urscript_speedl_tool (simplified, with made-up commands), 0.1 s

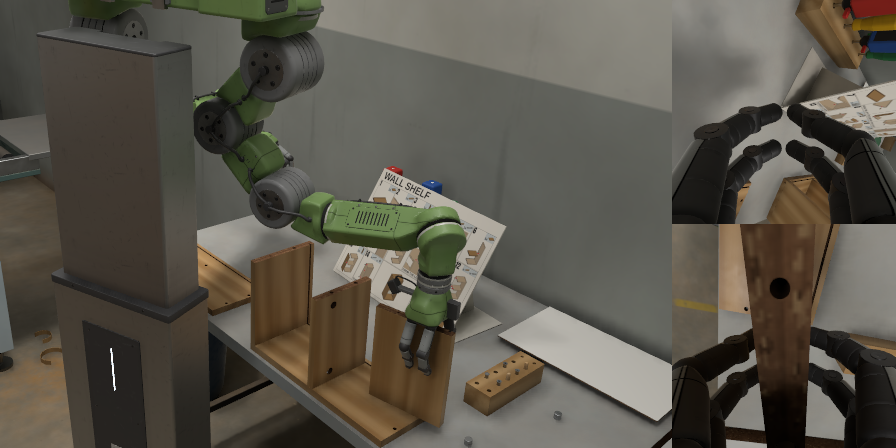R 202 764 1120, 1 100 -1, 59 0 81, 34, tips 18 -25 147, 18 25 146, -18 25 147, -18 -25 146. L -99 708 1842, 64 74 -20, 71 -67 -23, 3, tips 19 10 147, 18 -10 147, -18 -9 146, -18 10 147. Base. Camera 909, 2 41 91, 100 -5 0

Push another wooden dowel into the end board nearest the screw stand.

right: speedl(in_tool([0.003, -0.001, 0.056, 0.00, 0.00, 0.00]), a=5)
right: rq_move(186)
right: set_thumb([0.000, 0.000, 0.000])
right: set_index([0.000, 0.000, 0.000])
right: set_middle([0.000, 0.000, 0.000])
right: set_ring([0.000, 0.000, 0.000])
left: speedl(in_tool([0.000, 0.000, 0.000, 0.00, 0.00, 0.00]), a=5)
left: rq_move(248)
left: set_thumb([0.000, 0.000, 0.000])
left: set_index([0.000, 0.000, 0.000])
left: set_middle([0.000, 0.000, 0.000])
left: set_ring([0.000, 0.000, 0.000])
set_base([0.000, 0.000, 0.00])
